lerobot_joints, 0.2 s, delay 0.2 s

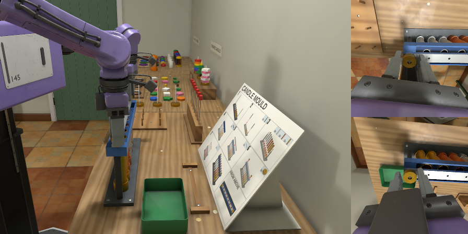R joints 132 25 42 100 107 74 -7, 501 -135 196, 0 0 -100, -59 81 0, 37. L joints 87 67 98 134 -49 -116 -63, 369 205 195, 0 0 -100, 20 -98 0, 37. Torso joints 763. Base. Camera 826 -711 498, -27 90 -35, 95 30 2
{"right_j1.pos": 132.3, "right_j2.pos": 24.9, "right_j3.pos": 41.9, "right_j4.pos": 100.4, "right_j5.pos": 106.9, "right_j6.pos": 73.5, "right_j7.pos": -7.1, "right_grip.pos": 40, "left_j1.pos": 87.4, "left_j2.pos": 66.9, "left_j3.pos": 97.7, "left_j4.pos": 133.8, "left_j5.pos": -48.5, "left_j6.pos": -115.7, "left_j7.pos": -63.0, "left_grip.pos": 40, "t1.pos": 763.0, "forward.pos": 0.0, "left.pos": 0.0, "turn_left.pos": 0.0}

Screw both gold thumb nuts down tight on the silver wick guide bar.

{"right_j1.pos": 129.9, "right_j2.pos": 27.3, "right_j3.pos": 45.5, "right_j4.pos": 100.6, "right_j5.pos": 101.9, "right_j6.pos": 76.7, "right_j7.pos": -60.4, "right_grip.pos": 40, "left_j1.pos": 91.1, "left_j2.pos": 67.0, "left_j3.pos": 93.8, "left_j4.pos": 133.9, "left_j5.pos": -49.0, "left_j6.pos": -113.7, "left_j7.pos": -31.3, "left_grip.pos": 40, "t1.pos": 762.8, "forward.pos": -0.1, "left.pos": 0.0, "turn_left.pos": 0.0}
